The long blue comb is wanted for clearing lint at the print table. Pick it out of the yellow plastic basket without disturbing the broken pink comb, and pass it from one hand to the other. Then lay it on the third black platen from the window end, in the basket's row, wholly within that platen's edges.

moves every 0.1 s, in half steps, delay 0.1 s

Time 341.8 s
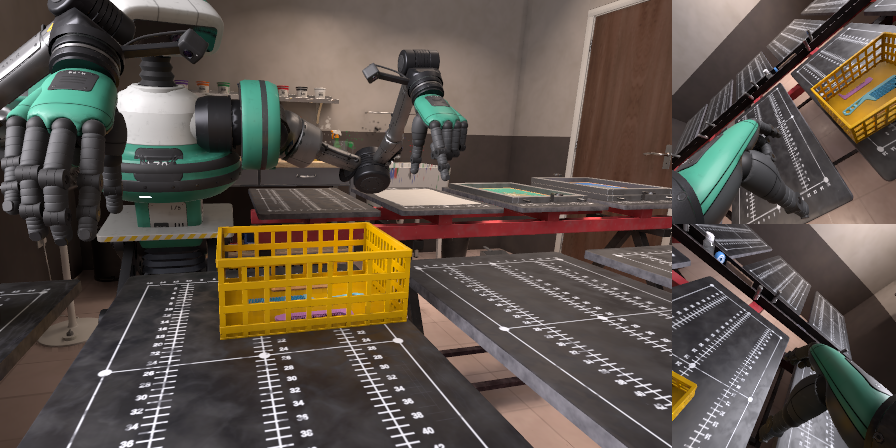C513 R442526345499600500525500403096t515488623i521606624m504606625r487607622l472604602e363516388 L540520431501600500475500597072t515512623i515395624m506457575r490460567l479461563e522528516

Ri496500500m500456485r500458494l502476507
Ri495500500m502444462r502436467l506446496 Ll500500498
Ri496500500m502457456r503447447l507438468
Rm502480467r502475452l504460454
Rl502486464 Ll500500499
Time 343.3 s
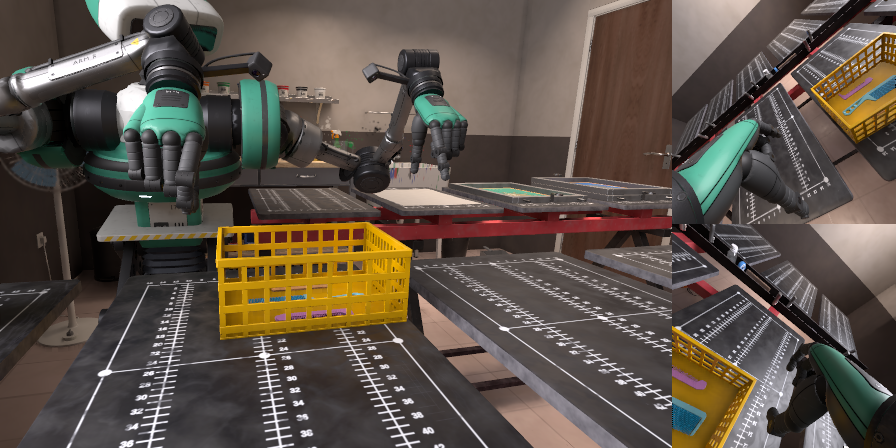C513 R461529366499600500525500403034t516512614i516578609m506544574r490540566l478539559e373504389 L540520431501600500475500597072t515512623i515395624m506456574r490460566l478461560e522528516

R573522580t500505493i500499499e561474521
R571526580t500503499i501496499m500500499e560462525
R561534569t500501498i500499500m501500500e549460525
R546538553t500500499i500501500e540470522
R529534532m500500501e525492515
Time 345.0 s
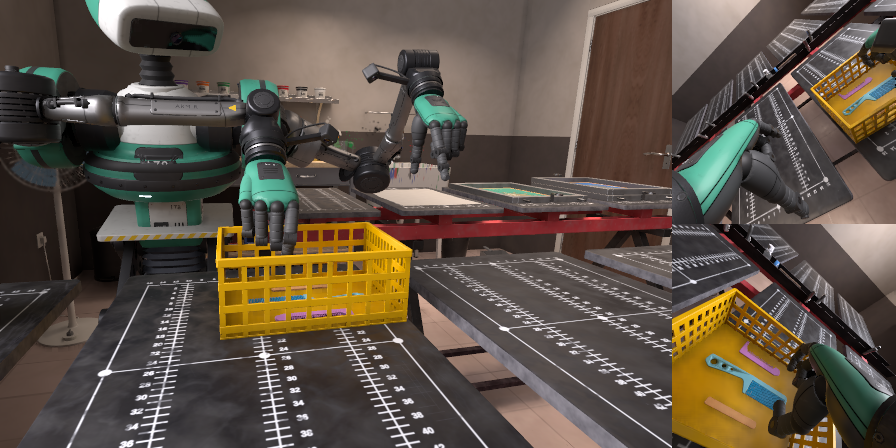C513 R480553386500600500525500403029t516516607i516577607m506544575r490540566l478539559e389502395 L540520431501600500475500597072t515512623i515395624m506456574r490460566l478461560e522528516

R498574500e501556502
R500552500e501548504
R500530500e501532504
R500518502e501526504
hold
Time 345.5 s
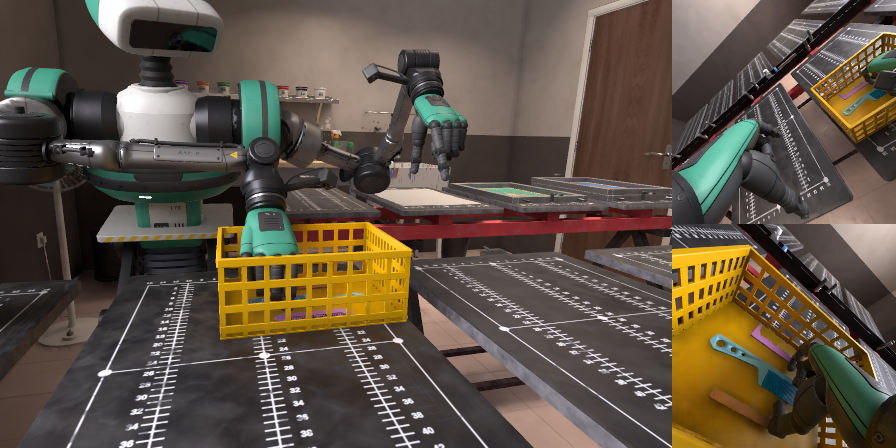C513 R480566386500600500525500403029t516516607i516577607m506544575r490540566l478539559e389513396 L540520431501600500475500597072t515512623i515395624m506456574r490460566l478461560e522528515

hold
hold
R500502500t501505499i500495500
hold
Rt501506499
Rt501503500i501495500
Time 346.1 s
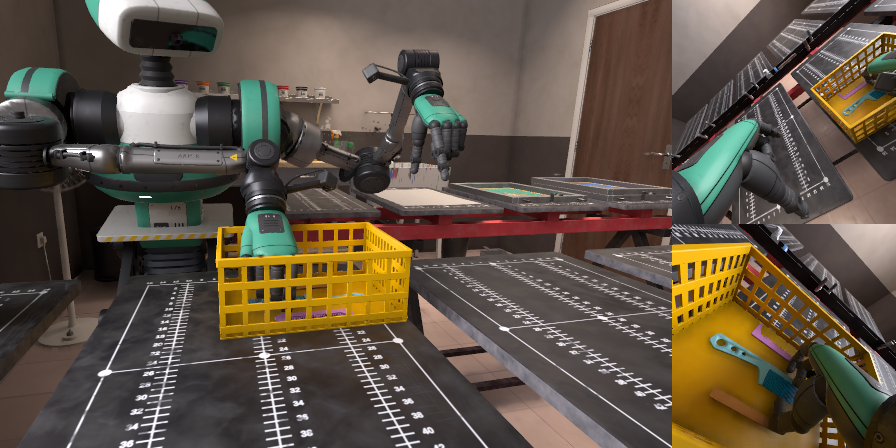C513 R480567386500600500525500403022t516521606i517573607m506544575r490540566l478539559e389514396 L540520431501600500475500597072t515512623i515395624m506456574r490460566l478461560e522528516

hold
Rt500501500i500496500
hold
Rt500499500m500500499
Rt500501499i500497499m500500497r500500497l501500497
hold
Rt500504499i500496499m500500497r500500497
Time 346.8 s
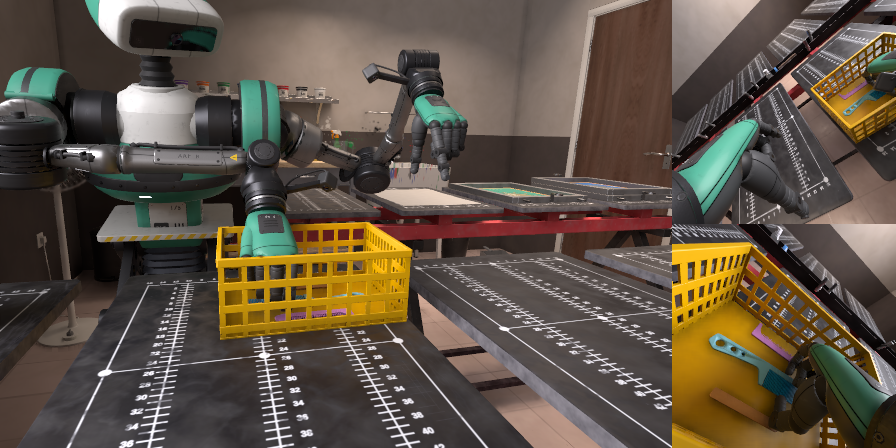C513 R480567386500600500525500403019t517522606i517569607m506544573r490540564l479539558e389514396 L540520431501600500475500597072t515512623i515395624m506456574r490460566l478461560e522528516

Rm500500497r500500497l501500498
Rm500500497l500500498
Rm500500497r500500497l500500498
Ri501495499m500500497r500501497l500500498
R500498500t500505498i501493498m500500497l500501498 L497498495500506500500t500495501i500510501
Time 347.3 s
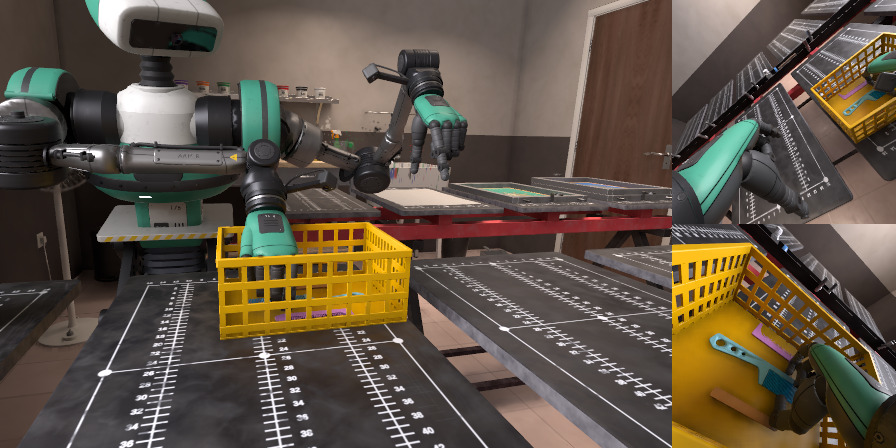C513 R480567387500600500525500403019t517523606i517569607m506544568r490540560l479540555e389514396 L540520431501600500475500597072t515512623i515395624m506456574r490460566l478461560e522528516

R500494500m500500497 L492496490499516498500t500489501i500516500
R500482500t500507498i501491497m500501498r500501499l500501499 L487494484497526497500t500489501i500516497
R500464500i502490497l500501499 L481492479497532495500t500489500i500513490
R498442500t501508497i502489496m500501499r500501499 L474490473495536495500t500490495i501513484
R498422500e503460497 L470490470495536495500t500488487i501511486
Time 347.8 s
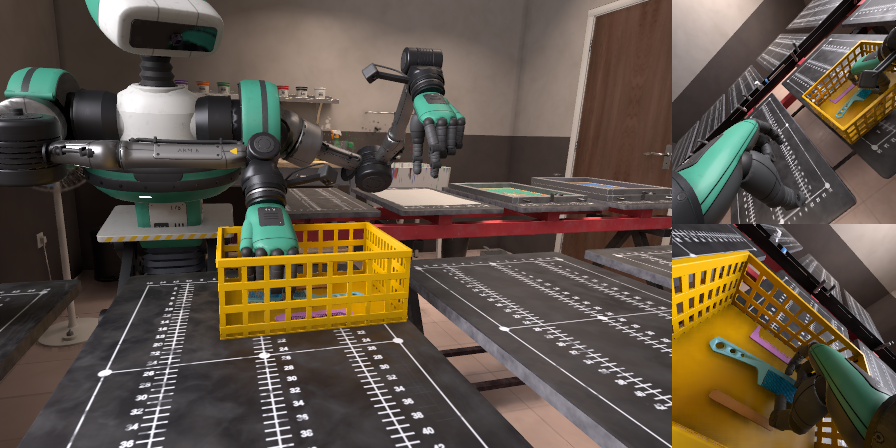C513 R480561387500600500525500403019t517523607i517569608m506545565r490541558l478541553e389511396 L536518427503600498495502600048t515499624i516416619m506456574r490460566l478461560e524526513

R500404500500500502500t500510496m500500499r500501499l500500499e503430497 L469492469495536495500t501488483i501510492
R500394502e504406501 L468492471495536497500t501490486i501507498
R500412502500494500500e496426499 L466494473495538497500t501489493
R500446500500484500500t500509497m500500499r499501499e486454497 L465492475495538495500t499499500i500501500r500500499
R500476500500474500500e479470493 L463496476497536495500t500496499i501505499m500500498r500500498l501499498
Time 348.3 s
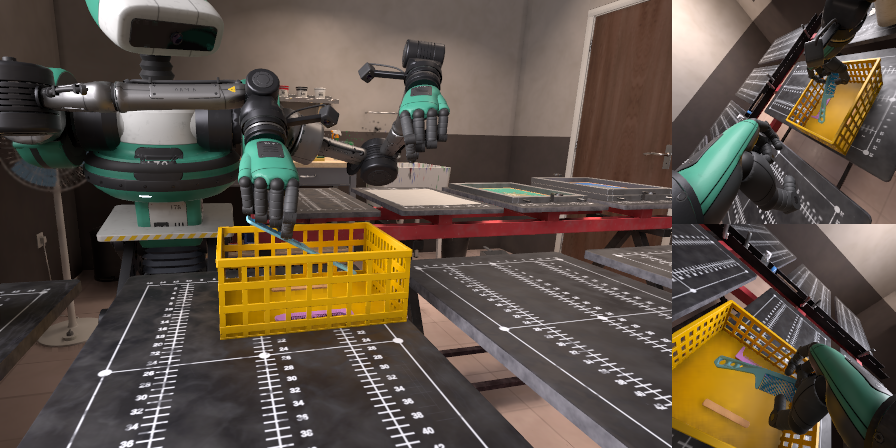C513 R480538387500600499528500404019t517523607i517569608m506545564r490542557l478541552e388494395 L528517419506600493529505595023t517481607i517429608m506456574r490460566l478461560e527521510

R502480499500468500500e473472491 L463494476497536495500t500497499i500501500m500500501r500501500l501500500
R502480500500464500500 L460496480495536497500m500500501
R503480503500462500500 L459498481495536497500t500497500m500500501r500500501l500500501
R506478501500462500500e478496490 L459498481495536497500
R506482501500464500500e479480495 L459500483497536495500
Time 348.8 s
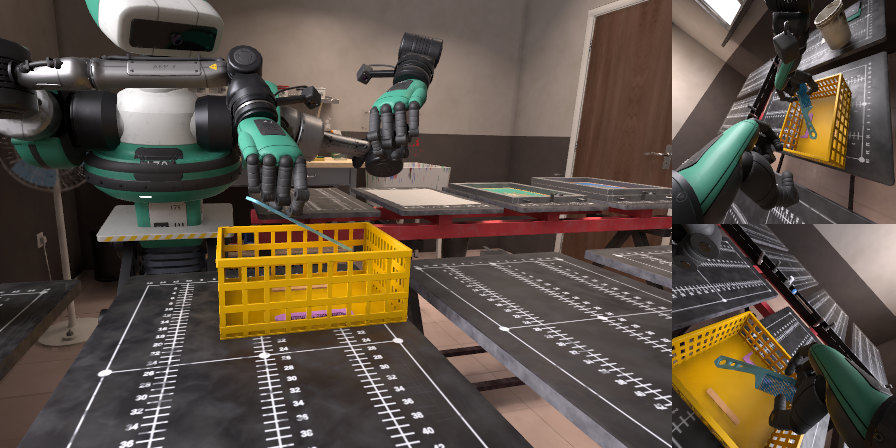C513 R481533387499600499556500417019t517523607i517569608m506545563r489543556l478541552e382490393 L518516413507599487559506580019t516477606i517431608m506456575r490460566l479461560e530514506

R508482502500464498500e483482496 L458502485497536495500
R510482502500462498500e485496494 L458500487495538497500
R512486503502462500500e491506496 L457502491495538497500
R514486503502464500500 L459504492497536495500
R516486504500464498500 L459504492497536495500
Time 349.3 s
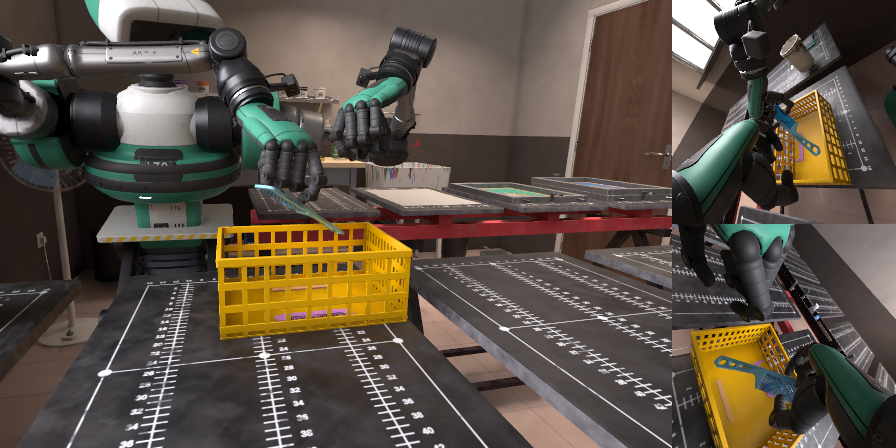C513 R484529387499600500581500441019t517523607i517569608m506545563r489543556l478541552e379489392 L507516409506598481583505556018t516476607i517431608m506456574r490460566l478461560e531507502

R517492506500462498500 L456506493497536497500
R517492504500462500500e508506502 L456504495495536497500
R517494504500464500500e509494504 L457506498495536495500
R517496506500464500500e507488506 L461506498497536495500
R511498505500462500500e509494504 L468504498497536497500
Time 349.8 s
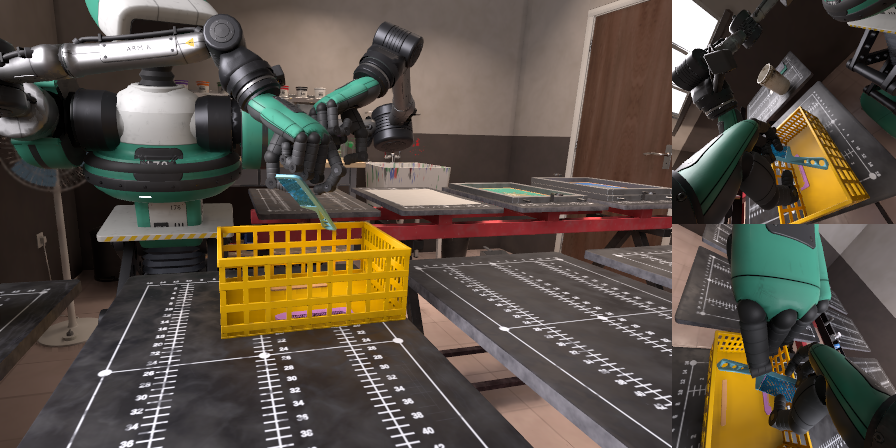C513 R488527388500600500595500468019t517523607i517569608m506545563r489543556l478541552e381490392 L497518408504597477596502528018t516476607i517431608m506456574r490460566l478461560e532500499

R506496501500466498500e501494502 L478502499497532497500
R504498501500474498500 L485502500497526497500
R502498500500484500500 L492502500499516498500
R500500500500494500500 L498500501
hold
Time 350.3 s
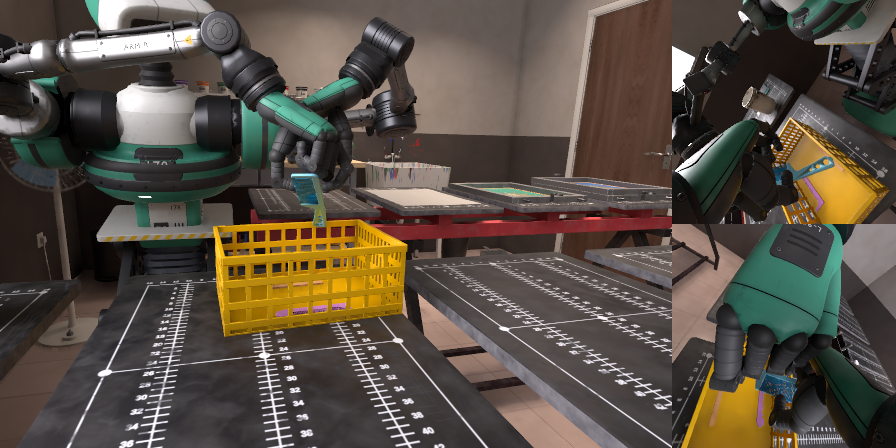C513 R490526389500600500600500494019t517523607i517569608m506545563r489543556l478541552e382489393 L491519407501597474600500502018t516476607i517431608m506456574r490460566l478461560e532493495

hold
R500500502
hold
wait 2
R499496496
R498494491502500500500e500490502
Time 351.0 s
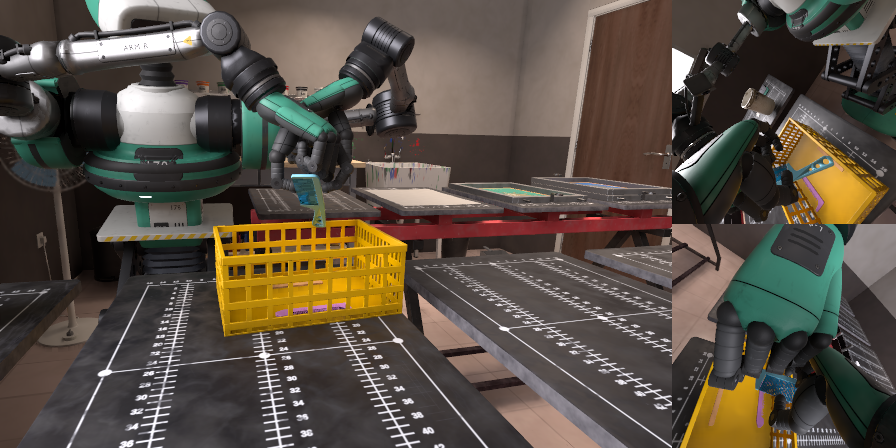C513 R490526389500600500600500494019t517523607i517569608m506545563r489543556l478541552e382490393 L491519407501597474600500503018t516476607i517431608m506456574r490460566l478461560e532493495

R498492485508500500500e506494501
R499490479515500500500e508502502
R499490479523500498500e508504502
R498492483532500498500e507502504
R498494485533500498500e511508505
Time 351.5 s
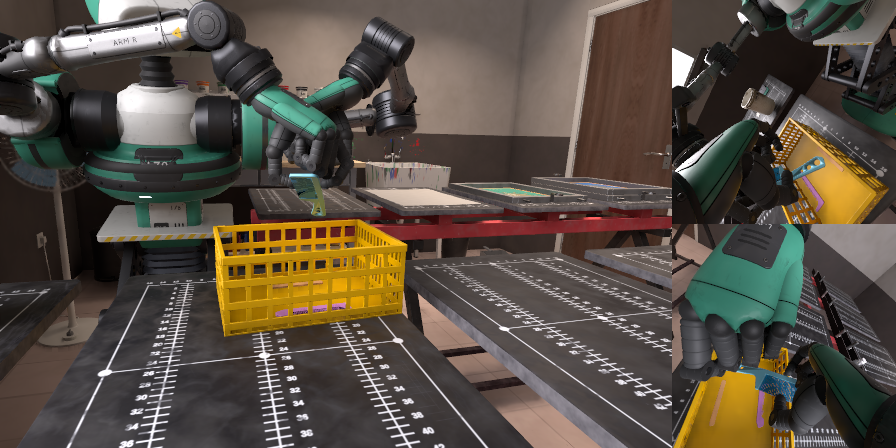C513 R489524385501599516600500494019t517523607i517569608m506545563r489543556l478541552e384489394 L491519407501597474600500503018t516476607i517431608m506456574r490460566l478461560e532493495

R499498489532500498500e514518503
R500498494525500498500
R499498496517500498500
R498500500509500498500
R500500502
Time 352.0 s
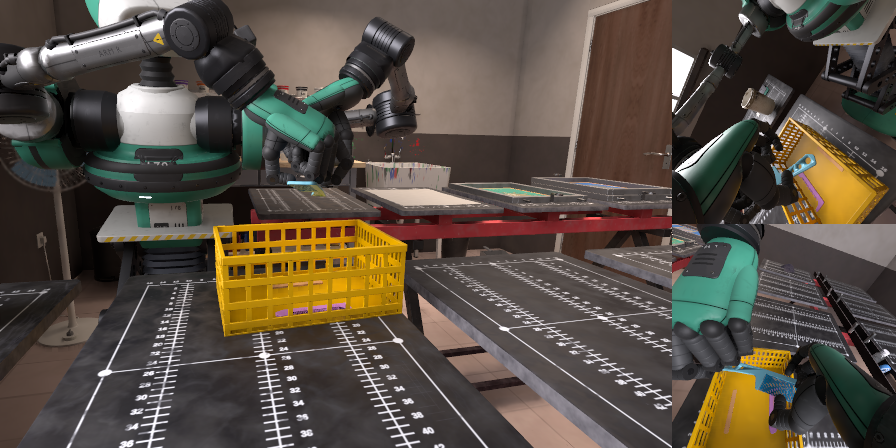C513 R489524384503593536600500494019t517523607i517569608m506545563r489543556l478541552e386493394 L491519407501597474600500503018t516476607i517431608m506456574r490460566l478461560e532493495

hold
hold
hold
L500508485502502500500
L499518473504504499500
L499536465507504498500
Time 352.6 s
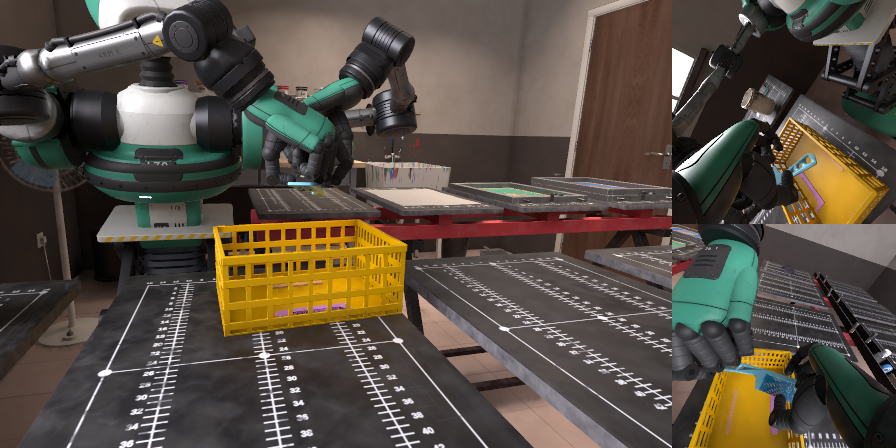C513 R489524384503593536600499494019t517523607i517569608m506545563r489543556l478541552e386493394 L491520406501597475600500502018t516476607i517431608m506456574r490460566l478461560e532490492

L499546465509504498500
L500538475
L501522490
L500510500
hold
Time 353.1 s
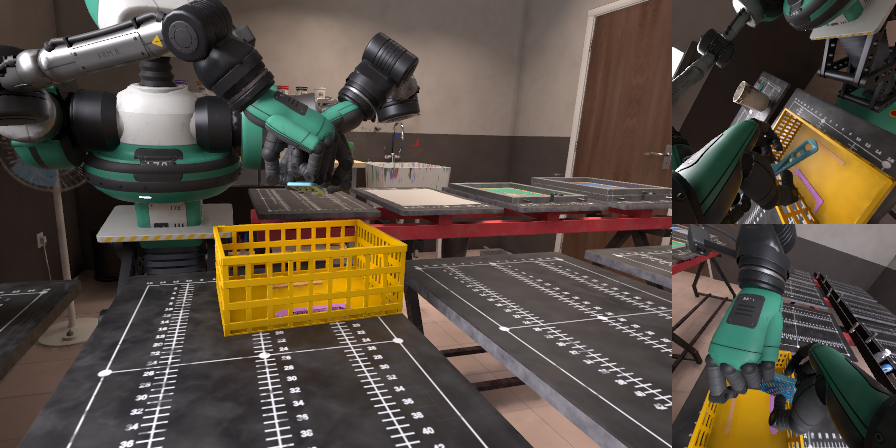C513 R489524384503593536600499494019t517523607i517569608m506545563r489543556l478541552e386493394 L491528400501598480600499499018t516476607i517431608m506456574r490460566l478461560e531486487

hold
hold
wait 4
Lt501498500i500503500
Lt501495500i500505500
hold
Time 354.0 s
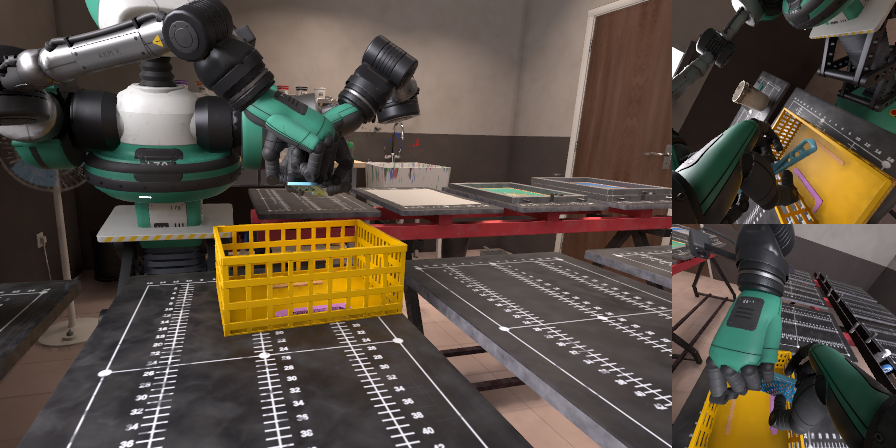C513 R489524384503593536600499494019t517523607i517569608m506545563r489543556l478541552e386493394 L491529400501598480600499499017t517476607i517432608m506456574r490460566l478461560e531486487

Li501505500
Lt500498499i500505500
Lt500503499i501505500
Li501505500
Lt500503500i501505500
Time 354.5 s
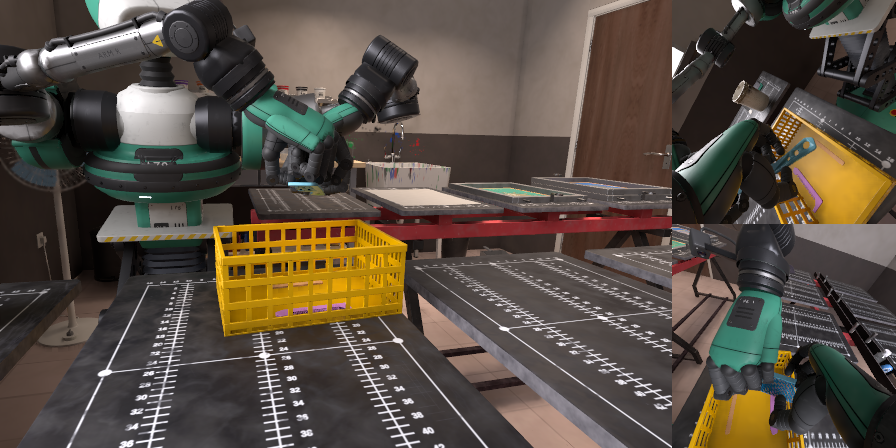C513 R489524384503593536600499494019t517523607i517569608m506545563r489543556l478541552e386493394 L491529400501598480600499499010t517473606i518439608m506456574r490460566l478461560e531486487

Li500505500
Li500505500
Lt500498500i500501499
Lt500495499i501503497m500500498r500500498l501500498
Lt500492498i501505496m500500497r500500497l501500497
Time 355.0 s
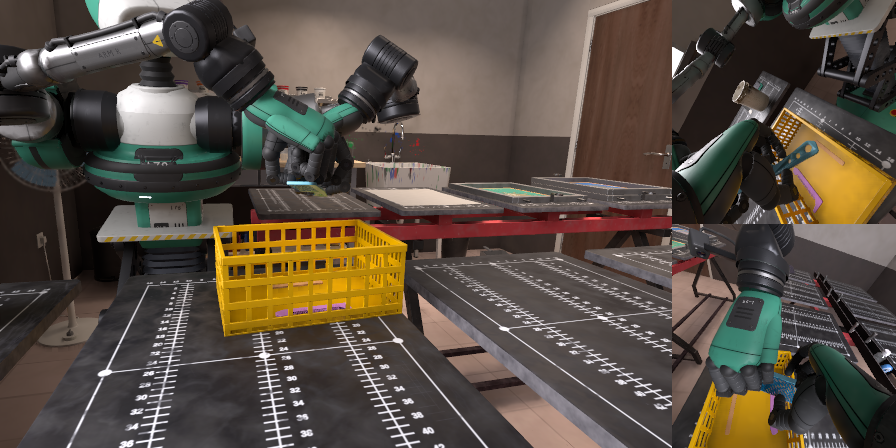C513 R489524384503593536600499494019t518523607i517569608m506545563r489543556l478541552e386493394 L491529400501598480600499500010t517475606i518444608m506457574r490460566l478461560e531486487

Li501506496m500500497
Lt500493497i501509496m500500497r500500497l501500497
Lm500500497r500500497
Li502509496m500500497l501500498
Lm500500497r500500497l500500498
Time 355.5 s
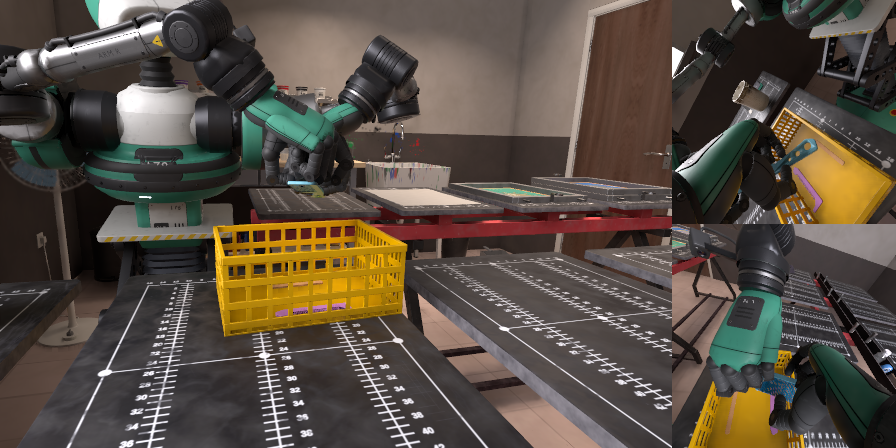C513 R489524384503593536600499494019t517523607i517569608m506545563r489543556l478541552e386493394 L491528400501598479600499500005t518469607i518442608m506456569r490460562l479461556e531486487

Lt500497497i502509496m500500497l500500498
Rt500507497i501492496 Lt500500498i501506498m500500497r500499497l500499498
Rt500502499i500497499
Rt500499500i500501500 Li500507497m500499500r500498500l500499500
Rt500498500 Lt500498498i501507496m500500501
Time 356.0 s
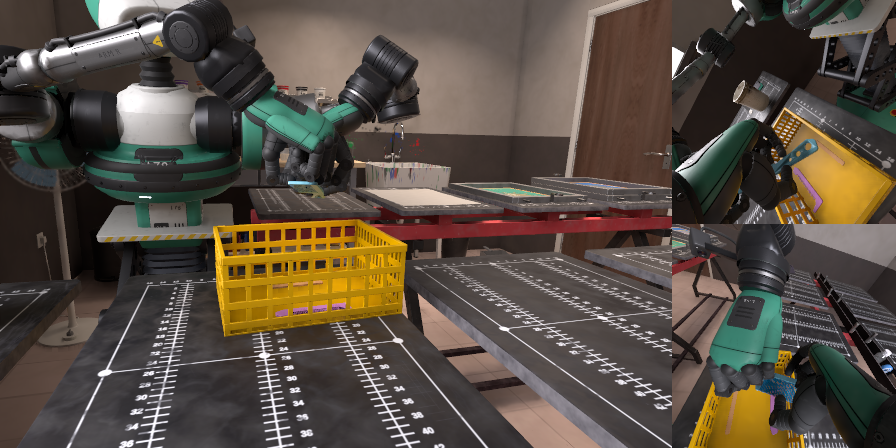C513 R489524384503593536600499494019t517523607i517569608m506545563r489543556l478541552e386493394 L491528400501598479600499500006t518471607i519443609m506456565r490459558l479460553e531486487

Rt499497500i500503500 Lt499496498i501507496
Rt500497500 Lt499495497m500500499r500499499
Rt499495500i499507500m500500502r500499501l500499501 Li501506497l500499499
Rt498490506i498511505m500499505r500498504l501499504 Lt500494495i501507497m500499498r499499498
Rt498488512i498515513m500500506r500499504l501499503
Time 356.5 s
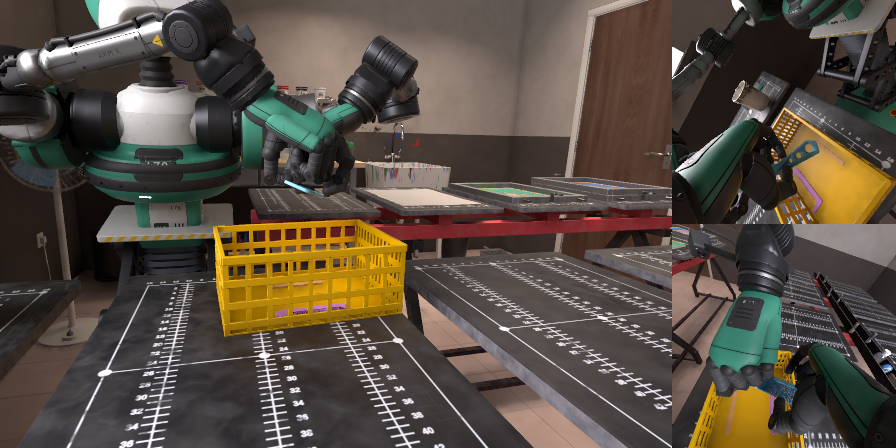C513 R489524384503593536600499494027t516518607i517574608m506545564r489542557l478541552e386493394 L491529400501598480600499499005t518470608i519444607m506456565r490458558l478459553e531486487

Rt499487515i499514516m500500506r501497504l501498504
Rt502493511m500500506r500499505l501498503 Lt500494494m500500499r500500498l500500499
Rt502496506m500499505r500499505
Rl501500502
Rt500499501r500500502
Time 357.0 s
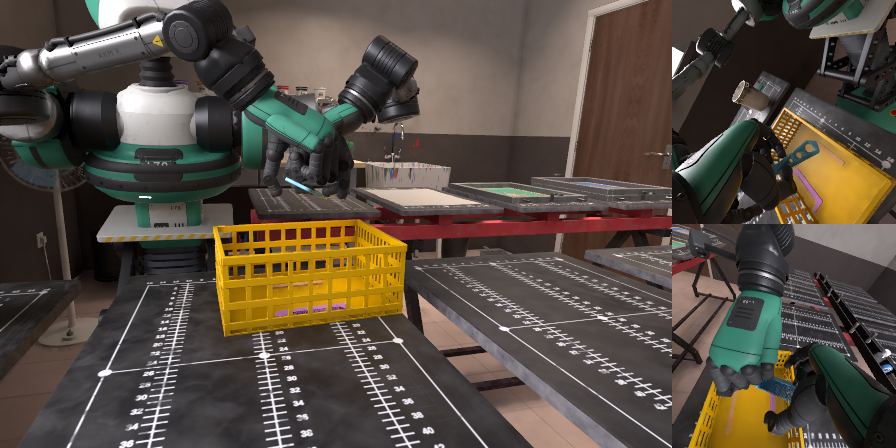C513 R489524384503593536600499494048t516504624i515591625m506544573r490540564l479538557e386493394 L491529400501598480600499499005t518470609i519444607m506455564r490457556l478459552e531486487

R498496500 Li501506498m500500499
R498476500t499500500l500500501e505478503
R498454501t499500500e504464507
R491444502e499462506 L500504500
R477448502l500501501 L501506502
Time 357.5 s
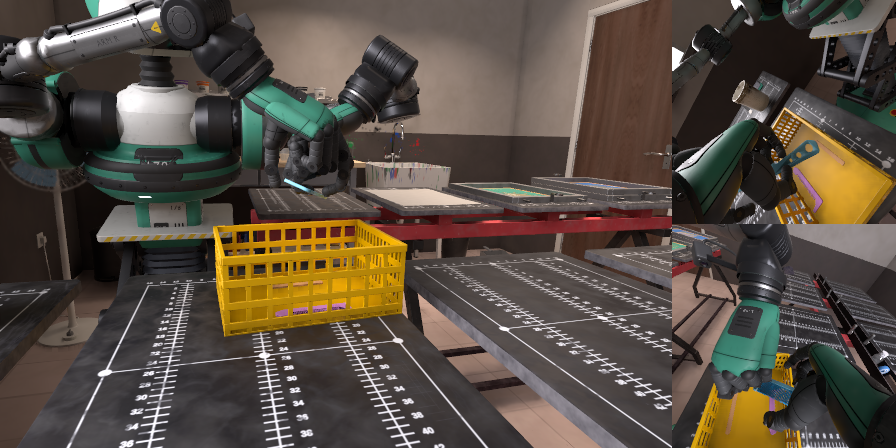C513 R489518384503593536600499494048t516503625i515590625m506543574r490540566l479538559e386487395 L491529400501598480600499499005t518470608i519444608m506455563r490457556l478459551e531486487

R450456504 L519502507503490503500
R427464504 L538496514505478503500
R427478504 L562494524505468503500
R437488505501500502500 L582496533507464504500t500494493i501506498r500499500
R457496506e457492491 L598504537509462504500
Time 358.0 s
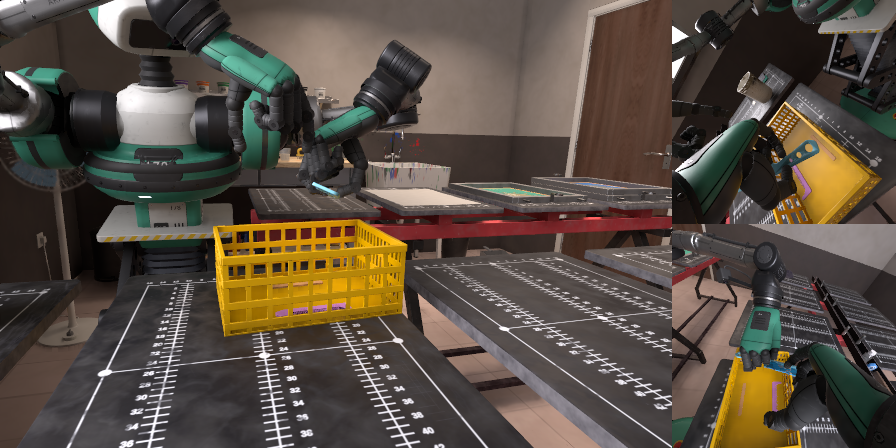C513 R474509385503594535600499494048t515503625i515590625m506543574r490540566l478539560e369484390 L500529403502599483599501517005t518470608i519444608m506455563r490457556l478459551e532496495

R472498503 L604510538509462504500
R485500500 L606518539509462504500e493562537
L603524540509462504500e490552531
L603532540510462502500e489544528
L600542538510460502500e490536522
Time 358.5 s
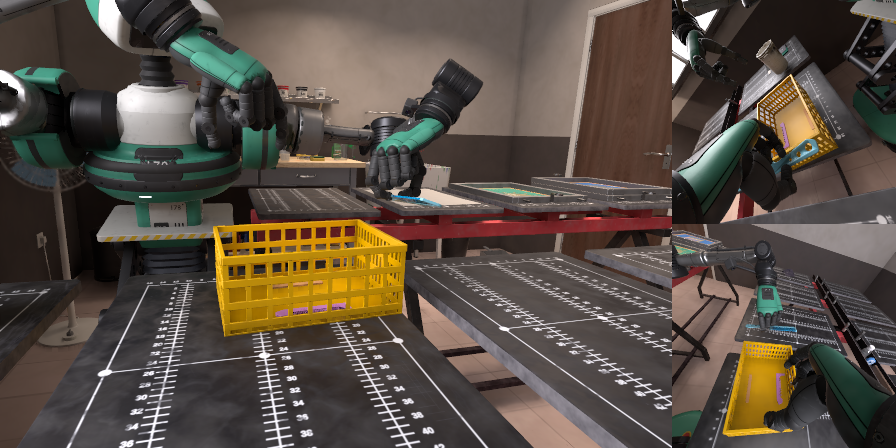C513 R469508385502593536600500494048t515503625i515590625m506543574r490540566l478539560e365483389 L527533414501600491587504549005t518469607i519443608m506455563r490457556l478459551e530512504

L595552534510460502500
L589562533510462502500
L579574530508462502500
L566586525508462502500
R500500500 L545586518508468502500
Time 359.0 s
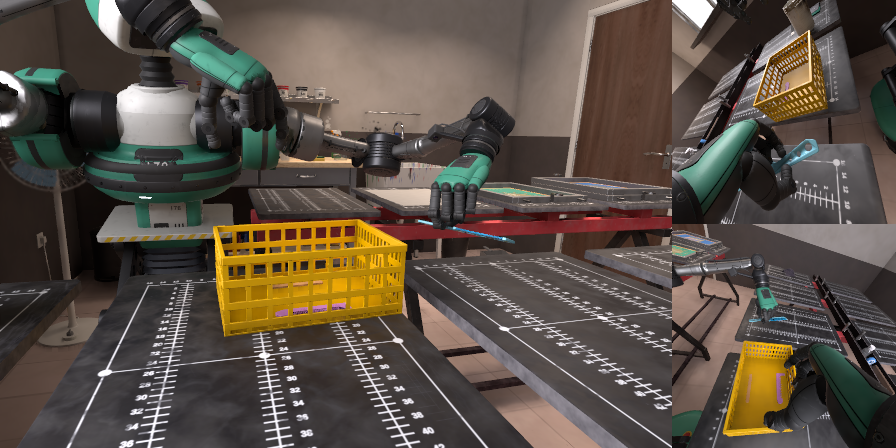C513 R469508385502593536600500494048t515503625i515590625m506543574r490540566l478539560e365483389 L550549423499600498564502577005t518469607i519443608m506455563r490457556l478459551e527520510

L528578511506476501500e490514514
L515560506502486500500
L506542501
L502526500
L500514500
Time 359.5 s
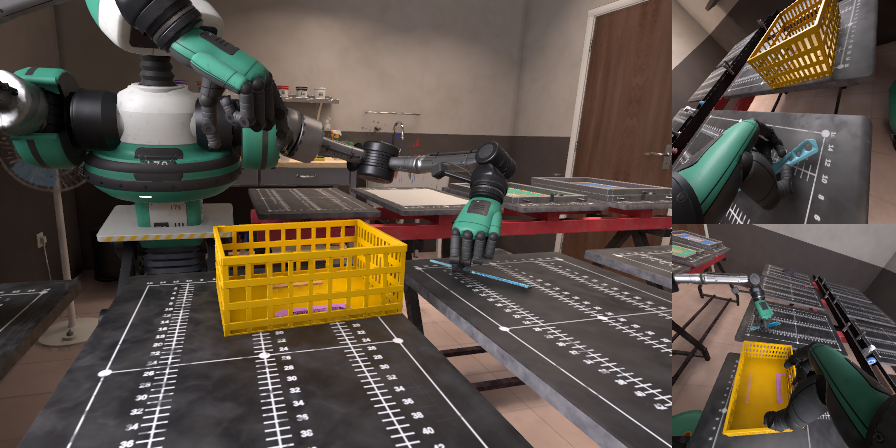C513 R469508385502593536600500494048t515503625i515590625m506543574r490540566l478539560e366483389 L556566425497600501552500586005t518469607i519443608m506455563r490457556l478459551e526523511

L500508500
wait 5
R502500499
hold
hold
R500500498
Lt499496496
L500504500t499498498i500505498
L500502500t501500500i500501500
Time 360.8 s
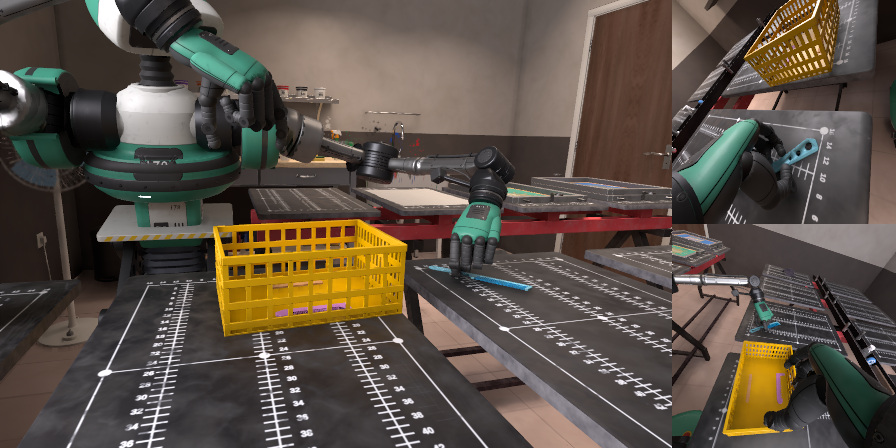C513 R469508385502593536600500494048t515503625i515590625m506543574r490540566l478539560e366483389 L556566425498600501552501586005t518468606i519441609m506455563r490457556l478459551e526523511

Lt500501500i500499500
Lt500502500i500498500
Lt500503500i500498500
Lt500503500i500497500
L500494500t499509501i499488499m500501504r500502503l500500501
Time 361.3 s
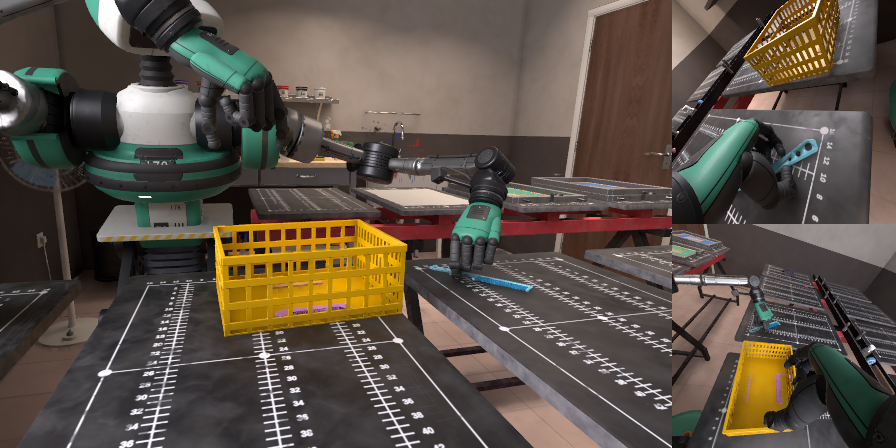C513 R469508385502593536600500494048t515503625i515590625m506543574r490540566l478539560e366483389 L556566425498600501552500586008t518471606i519440608m506455563r490457556l478459551e526523511

L500484500t498512502i498481499m500502507r500501503l501502505
L500464500t498512502i498483499m500501509r500502506l500501504
L500440502t498506500i498492500r500501504
L501422504i499499500m500499505l501501503
L502412507t500500499r500500502l501501503
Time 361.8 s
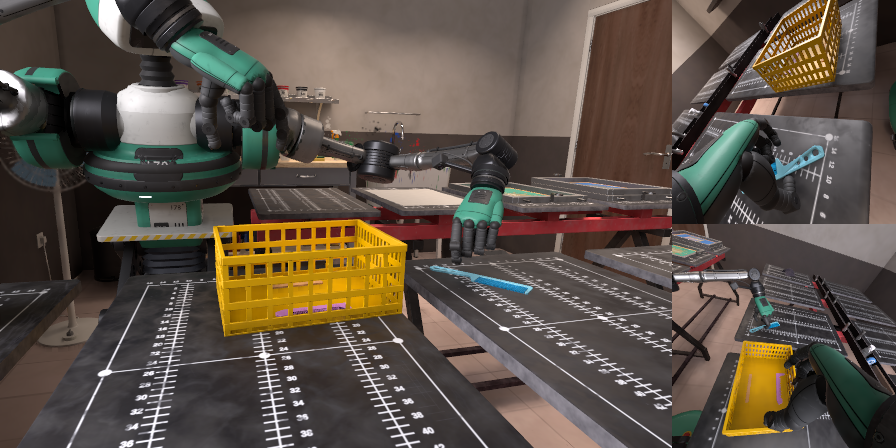C513 R469508385502593536600500494048t515503625i515590625m506543574r490540566l478539560e366483389 L556555425498600501552501586030t516484607i516421608m506457572r490459562l478460556e526522511

L504420507r500500502
L506438510r500500502l500500502
L504464507r500500502
L501484502
hold
